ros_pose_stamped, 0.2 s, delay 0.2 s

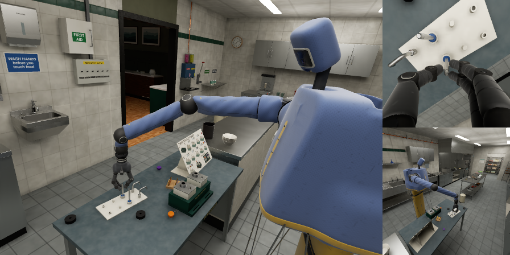R 967 -104 90, 0 0 -100, 85 53 0, 11, tips 0 -18 176, 15 16 178, -15 16 178. Base. Camera 250 842 921, 28 -90 -34, -94 -32 8
pose: {position: {x: 0.9674, y: -0.1036, z: 0.0897}, orientation: {x: -0.487, y: -0.873, z: -0.001, w: 0.001}}
gripper: {position: 0.0113}
thumb: {thumb_x: 0.0000, thumb_y: -0.0182, thumb_z: 0.1762}
index: {index_x: 0.0152, index_y: 0.0155, index_z: 0.1780}
middle: {middle_x: -0.0152, middle_y: 0.0157, middle_z: 0.1782}
base: {forward: 0.0000, left: 0.0000, turn_left: 0.000}

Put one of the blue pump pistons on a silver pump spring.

pose: {position: {x: 0.9672, y: -0.1037, z: 0.0900}, orientation: {x: -0.487, y: -0.873, z: -0.001, w: 0.001}}
gripper: {position: 0.0002}
thumb: {thumb_x: 0.0000, thumb_y: -0.0116, thumb_z: 0.1762}
index: {index_x: 0.0152, index_y: 0.0075, index_z: 0.1781}
middle: {middle_x: -0.0152, middle_y: 0.0076, middle_z: 0.1783}
